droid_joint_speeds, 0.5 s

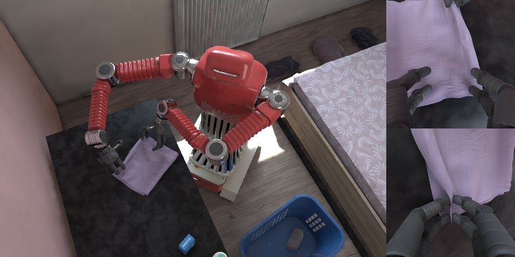R joints 89 63 -82 91 102 -71 -47, 587 -327 767, 13 39 -91, 29 87 41, 0, tips 19 -5 148, 18 10 149, -18 8 148, -18 -7 148. L joints 91 -20 -95 95 -132 93 7, 390 -258 768, 51 -18 -84, -32 -95 1, 68, tips 19 42 147, 18 -42 147, -18 -42 147, -18 42 147. Torso joints 269. Camera 992 244 2355, -43 -19 -88, -43 90 2

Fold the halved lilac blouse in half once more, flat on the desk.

[0.00, -0.01, 0.01, 0.00, 0.00, 0.00, -0.01, 1.00, 0.000, 0.000, 0.000, 0.000, 0.000, 0.000, 0.000, 0.000, 0.000, 0.000, 0.000, 0.000, -0.01, 0.00, -0.02, -0.01, -0.01, -0.01, 0.00, 0.46, 0.000, 0.000, 0.000, 0.000, 0.000, 0.000, 0.000, 0.000, 0.000, 0.000, 0.000, 0.000, 0.000]
